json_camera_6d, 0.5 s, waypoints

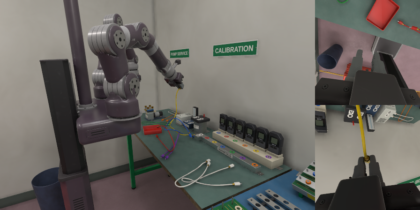R 141 -115 1113, 49 39 78, -81 -11 57, 12. L -157 -94 1294, 6 97 25, 51 19 -84, 23. Base. Camera 533, -5 -97 -25
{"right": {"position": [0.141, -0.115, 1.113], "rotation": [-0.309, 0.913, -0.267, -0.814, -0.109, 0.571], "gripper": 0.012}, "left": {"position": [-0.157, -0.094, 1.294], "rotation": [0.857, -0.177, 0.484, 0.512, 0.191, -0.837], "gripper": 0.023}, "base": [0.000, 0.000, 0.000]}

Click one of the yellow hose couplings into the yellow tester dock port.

{"right": {"position": [0.141, -0.121, 1.110], "rotation": [-0.315, 0.912, -0.264, -0.808, -0.112, 0.578], "gripper": 0.000}, "left": {"position": [-0.156, -0.093, 1.295], "rotation": [0.857, -0.177, 0.484, 0.512, 0.191, -0.837], "gripper": 0.023}, "base": [0.000, -0.001, 0.001]}
